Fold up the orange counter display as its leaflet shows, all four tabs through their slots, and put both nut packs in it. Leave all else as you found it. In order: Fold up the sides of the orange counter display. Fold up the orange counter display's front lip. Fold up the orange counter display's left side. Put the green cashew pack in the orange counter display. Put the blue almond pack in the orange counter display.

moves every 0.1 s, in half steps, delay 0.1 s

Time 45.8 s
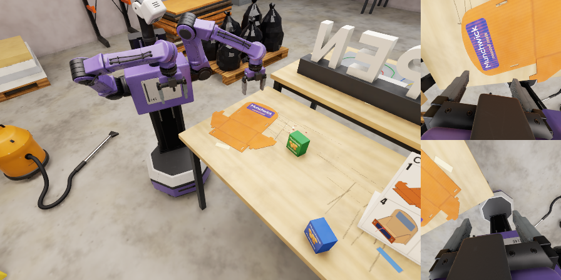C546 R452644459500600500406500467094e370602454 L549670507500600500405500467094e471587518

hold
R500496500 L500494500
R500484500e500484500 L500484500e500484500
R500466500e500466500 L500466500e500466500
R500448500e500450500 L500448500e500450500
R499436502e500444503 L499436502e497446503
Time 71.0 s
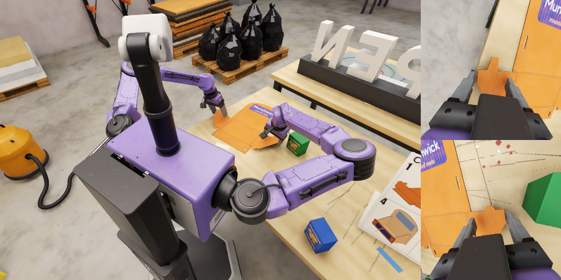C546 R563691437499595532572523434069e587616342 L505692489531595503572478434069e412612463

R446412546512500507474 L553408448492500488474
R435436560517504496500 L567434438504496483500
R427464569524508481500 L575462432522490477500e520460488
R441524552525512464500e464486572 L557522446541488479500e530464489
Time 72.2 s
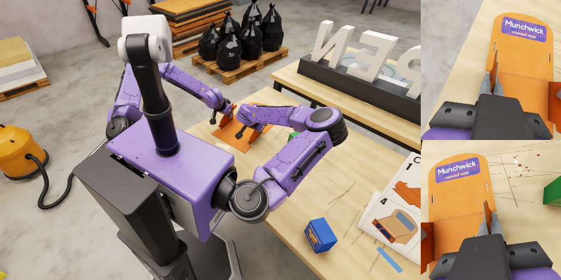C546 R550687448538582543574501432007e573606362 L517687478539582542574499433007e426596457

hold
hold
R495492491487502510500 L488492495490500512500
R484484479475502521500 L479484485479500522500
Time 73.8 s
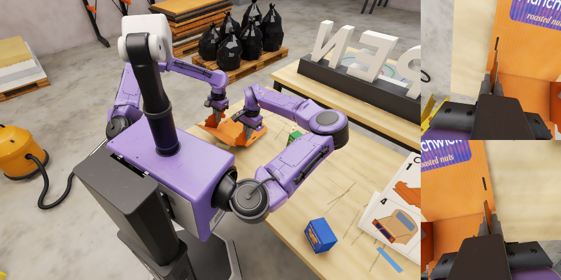C546 R531680428489599490571501429006e575608361 L498680459490599489572500430007e427593455

R453496453465500533500 L452496455468504536500e527512502
R455496455465500533500 L454496459468504536500
R455496455465500533500 L455496460468504536500
R459496458468502533500 L460494464468504533500
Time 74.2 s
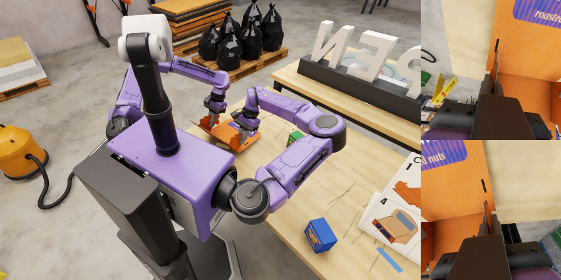C546 R522679420470591471570501429006e576612362 L490679451470591471570500429007e431595455

R473496470475500524500 L472496474478504523500
R487498484
L495500496496502505500
hold
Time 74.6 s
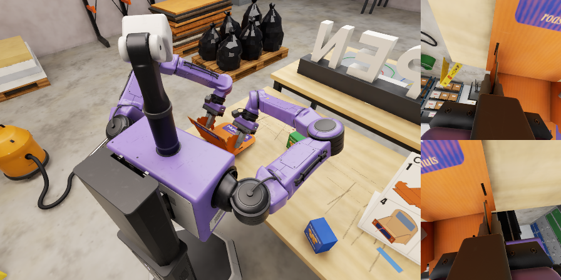C546 R517678414457581459569500428006e576616363 L485679446457580459570500428007e435596455

L499500502
R498500496 L497500500
R492498491493496505500 L491498495495500506500
R486496486488496511500 L485496490488500511500
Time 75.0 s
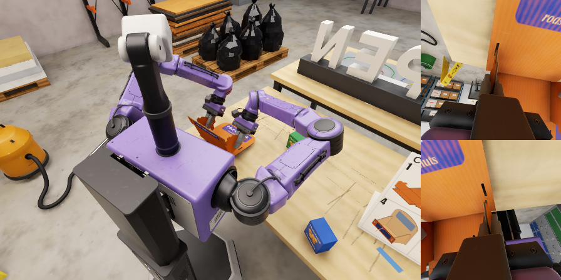C546 R517678414457580459569500428006e576616363 L485679446457580458570500428007e435596455

R483496483486496514500 L482496487486500514500
R484498484484496516500 L483496486486500517500
R483498480481498520500 L480498483483502520500
R478498476475498524500 L478498479477504525500e528520500
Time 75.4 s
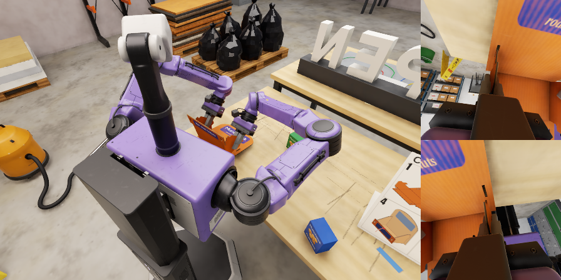C546 R514678412452574453570500429006e576618364 L482678444452574452571499429007e437597455

R476498475473500527500 L475498480474504528500
R478498476471500528500 L477498481474504528500
R484500482477500525500 L483498486477502525500
R489500485481498520500 L488500490481502520500
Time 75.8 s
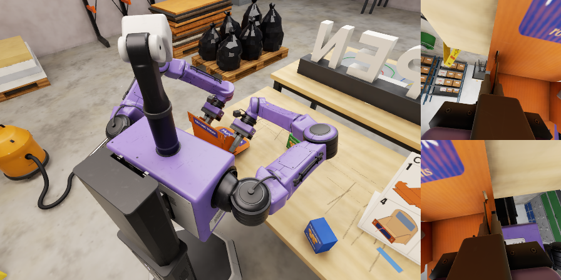C546 R510677408442558443570500428006e576624365 L479678440442558443570500429007e442600455

R490500490483498517500 L491500492484502516500
R492500491484498516500 L491500495486502514500
R494502492486498517500 L491502495486502517500
R495504493485498518500 L494504495486502517500
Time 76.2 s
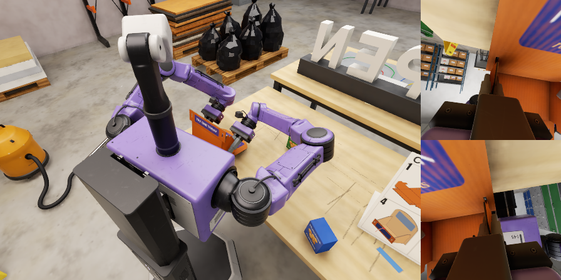C546 R508677406436545438570500428006e575628366 L477678439436545437570500428007e447603454

R495508493485498518500 L494506495485502518500
R497508495484498516500 L496508499484502516500
R498506496488500511500 L496506499
hold
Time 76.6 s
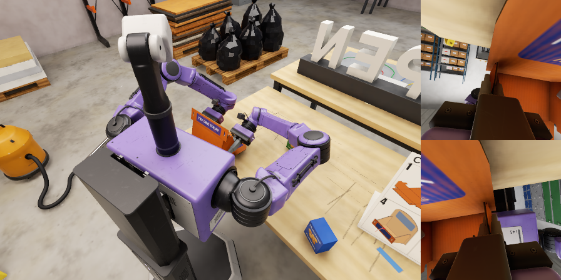C546 R508678405432533435570501428006e574633368 L476678438432533434570501428007e453607453

hold
hold
R517498514508498494523 L514498517506502492500e496500502
R534492534517498483500 L532494537518502481500e492494504
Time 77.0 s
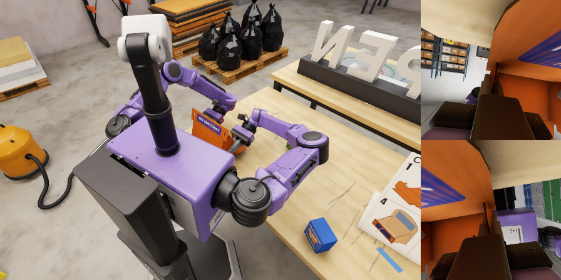C546 R507679405431531434569500428006e573633368 L476679438432531434570500428007e453607452

R550484552526498472500 L550492552526500472500e487488503
R556478557528500469500 L556492557530500467500e489486501
R556456557528500469500 L558494558530500467500e492492501
R556432557530500470500 L561494561530500467500
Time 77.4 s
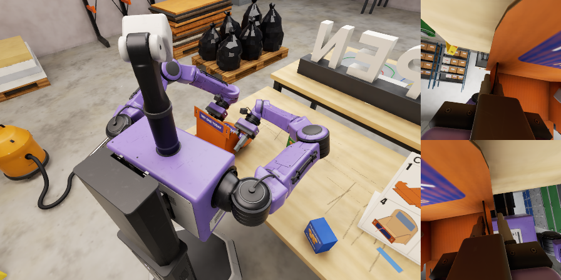C546 R515677413437548439570500428029e572626369 L483678445436548439569500428007e452606453

R551412555528500469500 L563498565531500469500
R544408550530502467509 L564498566531500469500
R532416542528508469500 L560500563528500469500
R522428536528514469510 L556502557526500472500
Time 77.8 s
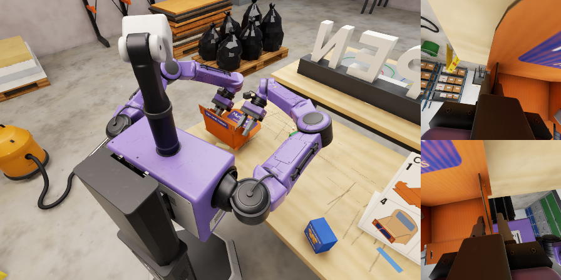C546 R524663423448569450569500428037e570613369 L494677457447569450569500428007e453606452

R507444532527520470500 L553504555523500475500e504512501
R496454530526522472507 L553504555523500475500
R484466531526522472500 L552506556523500475500
R476474532527522473509 L554506557523500475500
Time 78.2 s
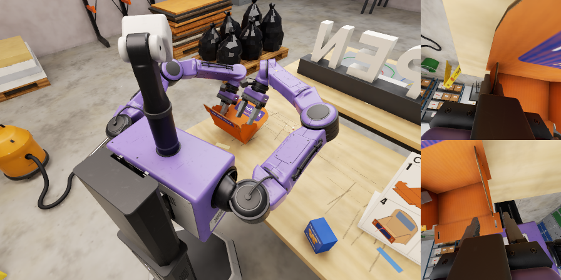C546 R527652429458585468561500421054e570604365 L504678467459583461569500428007e454607452

R472486531527522473500 L555508556523500475500
R469496531529522475508 L555508556523500475500
R468508533530522476500 L556510557523500475500
R463518532532522477511 L555508556522500477500
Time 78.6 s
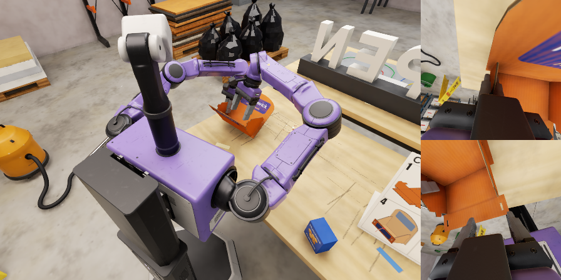C546 R522649434471595487551504414071e569600364 L513679476472592473569500428007e457610451

R453538529529524480500 L547508547519500480500
R446558525527526486508 L536506535514500483500
R449584520521524494500 L522504521509502489500
R465594518516522500500 L510502510
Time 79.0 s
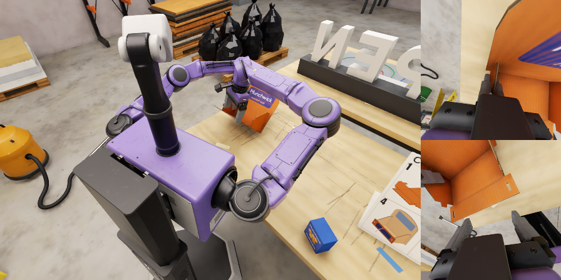C546 R515655440483598508539514409090e569600364 L521680485483597484569500428007e461613449

R493562521
R517516527504508501500
R536484532
R542480537
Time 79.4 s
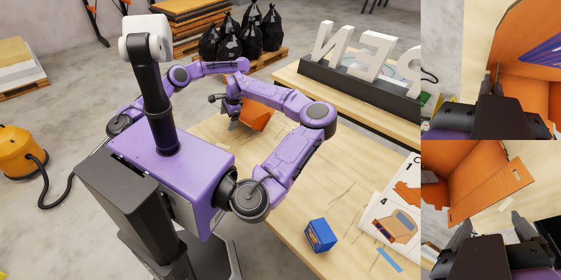C546 R511665443484597517530521407089e569604367 L523681487486598487569501428007e461613449

R543490539
R542500537
R536510532
R531514526
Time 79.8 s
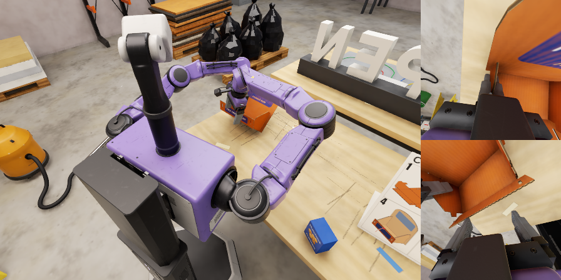C546 R518662449484597517530521407089e568604367 L522681487485598486569500427007e461613449

R526518522498500499500
R523520519
R522522518
R518524515
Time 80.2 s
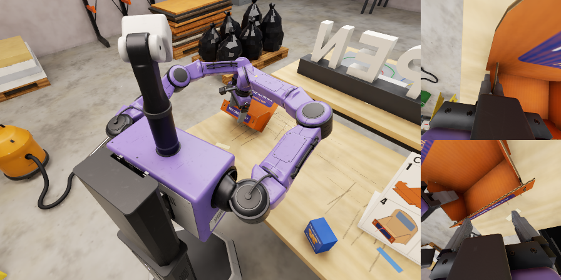C546 R522664454484597517530521407090e567606369 L522681486485598486569500428007e461613449

R517524511
R514524509
hold
R510516503
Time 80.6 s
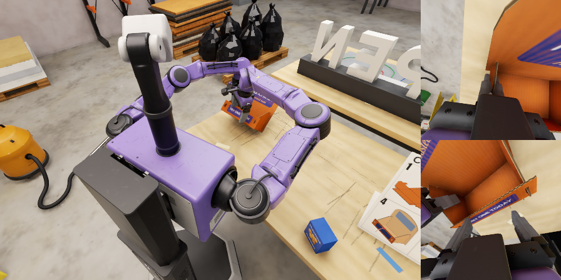C546 R524666456484597518531522407089e567608370 L522681487485598487570501428007e461613449

hold
hold
hold
R504472493
